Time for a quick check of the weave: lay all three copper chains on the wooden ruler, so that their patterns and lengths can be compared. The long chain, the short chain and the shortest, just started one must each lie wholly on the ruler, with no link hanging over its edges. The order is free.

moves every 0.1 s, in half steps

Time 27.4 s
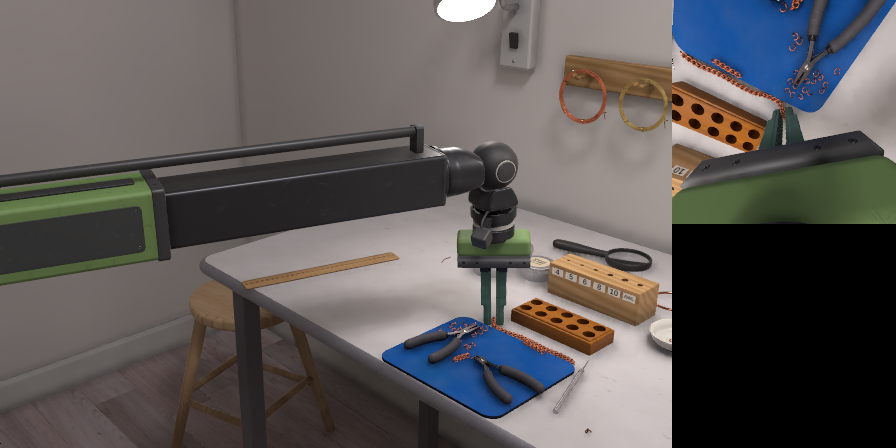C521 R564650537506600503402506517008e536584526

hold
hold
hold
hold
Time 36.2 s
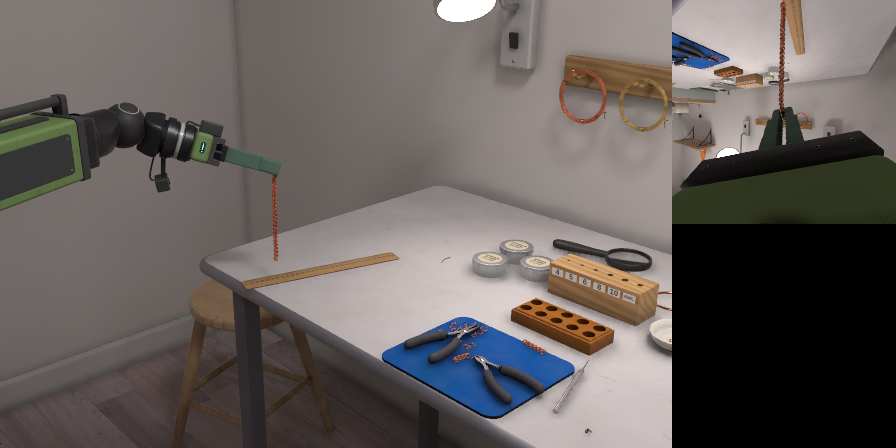C521 R475598581592534518474522594008e402575547

R500546500e498554500
R500532500e498538500
hold
hold
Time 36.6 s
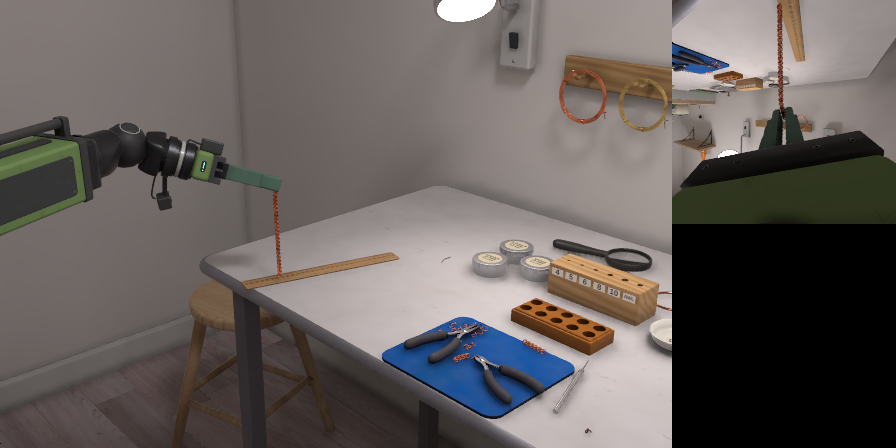C521 R475605581593533518474522594008e402583547

hold
hold
hold
R502494500
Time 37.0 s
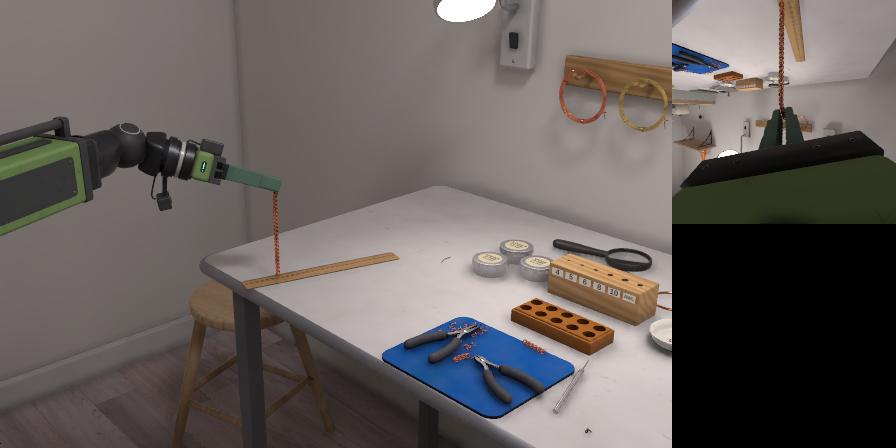C521 R475605581593533518474522594008e402583547

R502484500e500484500
R500472500e500472500
R500468500e500470500
R500476500
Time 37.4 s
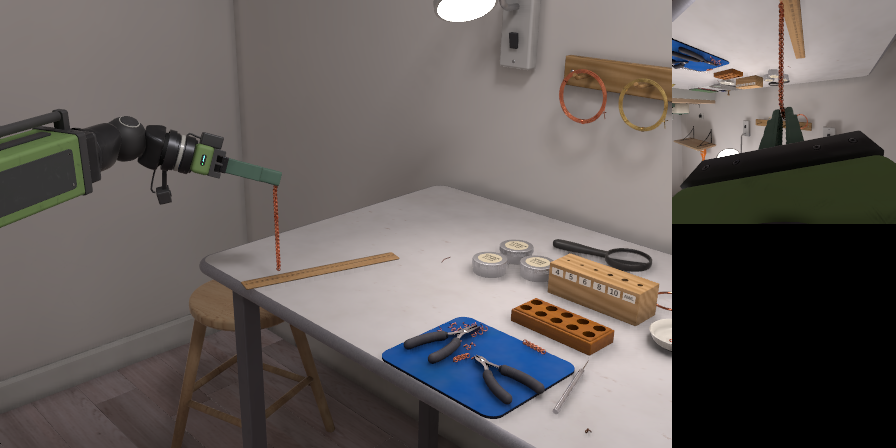C521 R475601581593533518474522594008e402579547

hold
hold
hold
hold
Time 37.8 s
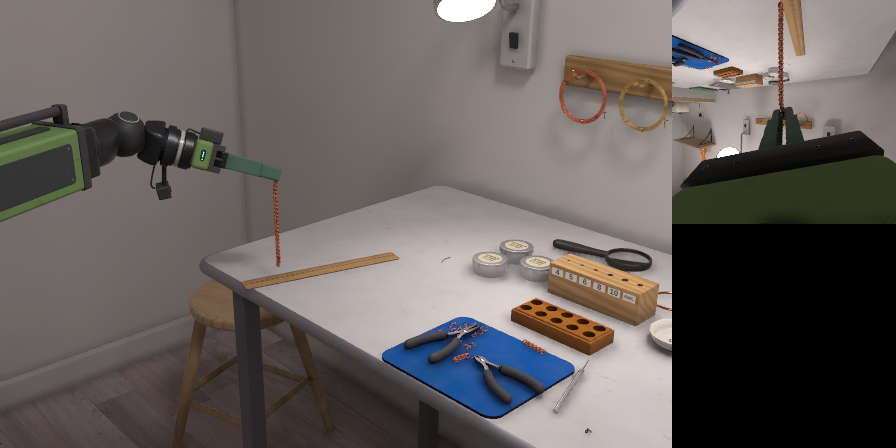C521 R475600581593533518474522594008e402578547

hold
hold
hold
hold
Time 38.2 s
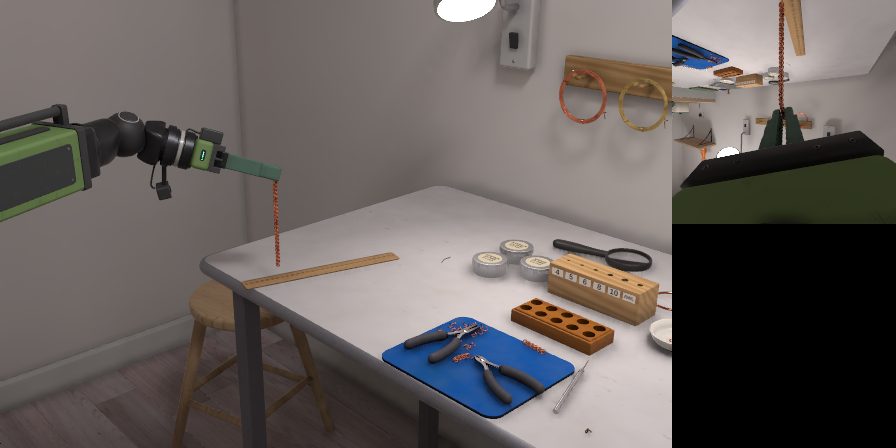C521 R475600581593533518474522594008e402578547

R500504500
R500514500e500514500
R500526500e500526500
R500530500e500530500
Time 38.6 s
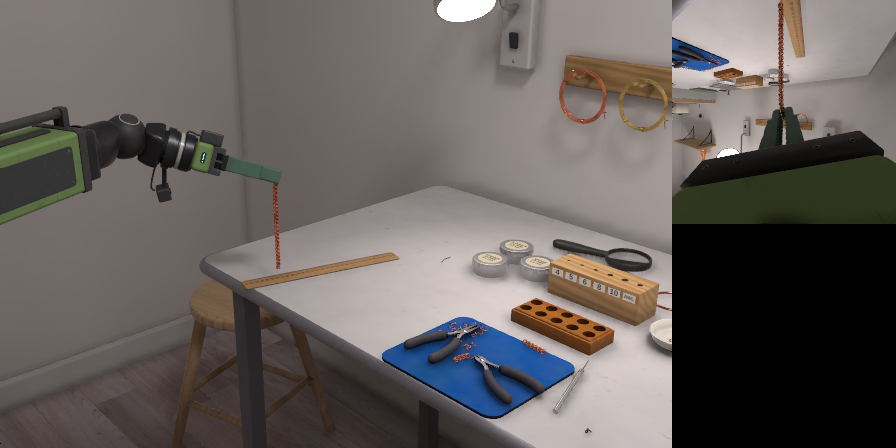C521 R475602581593533518474522594008e402579547

hold
hold
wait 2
R500496500
R500484500e500486500
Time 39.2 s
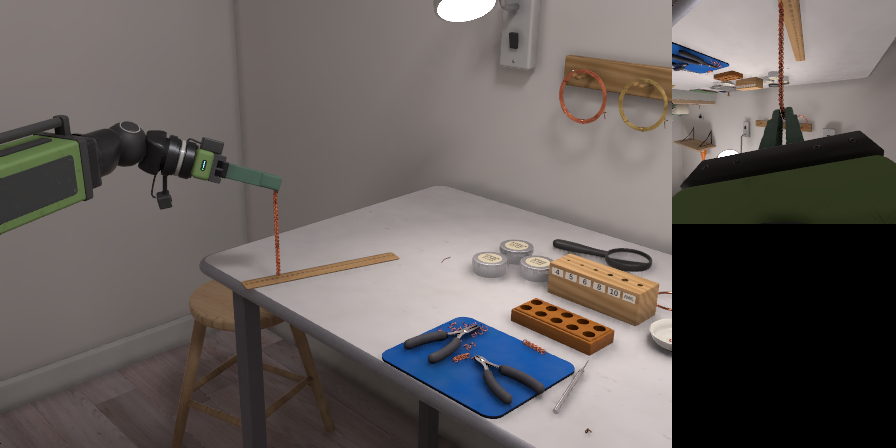C521 R475604581593533518474522594008e402582547

R500472500e500472500
R500466500e500466500
R500476500
hold
